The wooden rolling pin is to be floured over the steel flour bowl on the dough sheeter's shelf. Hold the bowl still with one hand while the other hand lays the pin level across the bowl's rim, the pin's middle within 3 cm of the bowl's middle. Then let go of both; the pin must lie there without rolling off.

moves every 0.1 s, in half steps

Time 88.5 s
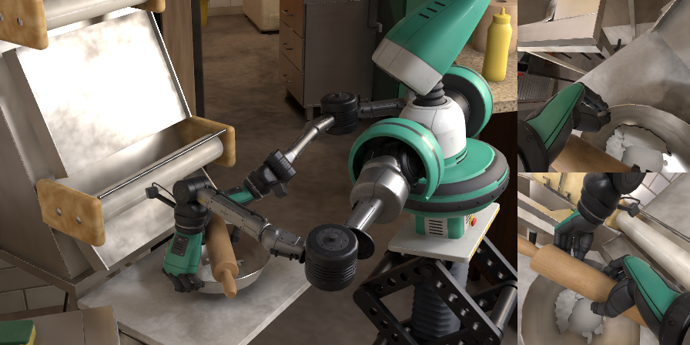C526 R471717604473594480407469482052t515508624i521575625m504575625r487575621l473576609e548677693 L458727579522590537545457578000t515460624i521448625m504446625r487452622l473450609e529681532

R506502501t500499500i500502500m500503500r500503500l500503500
R506498503t500498500i500503500m500503500r500503500l500503500
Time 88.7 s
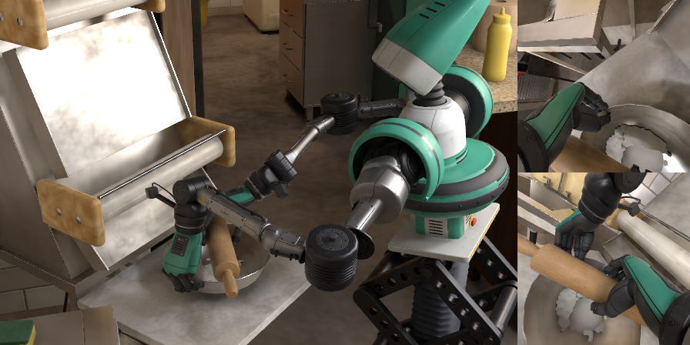C526 R472718604473594480407469481054t515508624i521576625m504577625r487577621l473578609e548677694 L458727579522590537545457578000t515460624i521448625m504446625r487452622l473450609e529681532

R507486505t500494500i500510500m500509500r500510500l500511500
R509470508t500490500i500515500m500514500r500515500l500515498e500494510
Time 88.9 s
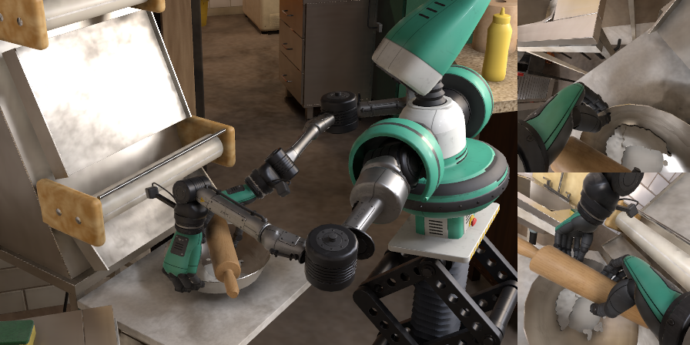C526 R473716605473594480407469482063t515505624i521582625m504582625r487583622l473585610e548676695 L458727579522590537545457578000t515460624i521448625m504446625r487452622l473450609e529681532

R516452511t500488500i500517500m500517500r500516500l500516496
R526440515t500494500r500511500e499462526
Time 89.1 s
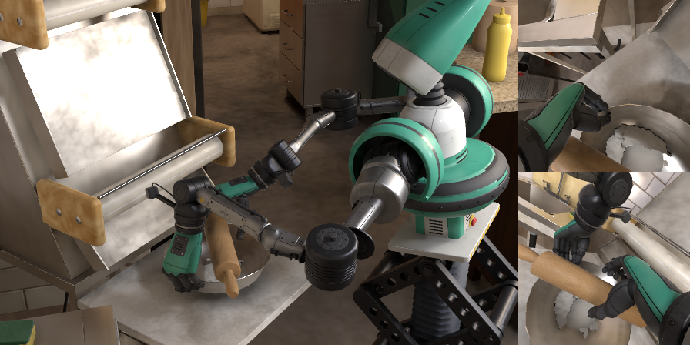C526 R475710606473594480407469482082t515496624i521594626m504593625r487594622l473595607e549675697 L458727579522590537545457578000t515460624i521448625m504446625r487452622l473450609e529681532

R541436518e500444533
R553440520e505448540 Lt501492497i499505498m500503498
